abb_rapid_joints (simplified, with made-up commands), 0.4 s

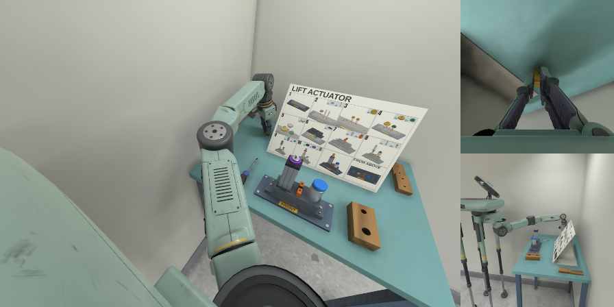R joints -50 98 86 51 77 86 -143, 890 238 38, 22 -17 -96, 62 79 0, 10. Torso joints 599. Base. Camera 226 45 484, 62 40 -68, 54 -84 0
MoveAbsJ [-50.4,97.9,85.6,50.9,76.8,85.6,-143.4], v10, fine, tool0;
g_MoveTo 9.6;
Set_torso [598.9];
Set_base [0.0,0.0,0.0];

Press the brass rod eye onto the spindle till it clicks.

MoveAbsJ [-50.7,101.6,83.8,48.4,74.8,89.9,-140.2], v150, fine, tool0;
g_MoveTo 0.0;
Set_base [-0.2,-0.2,0.0];
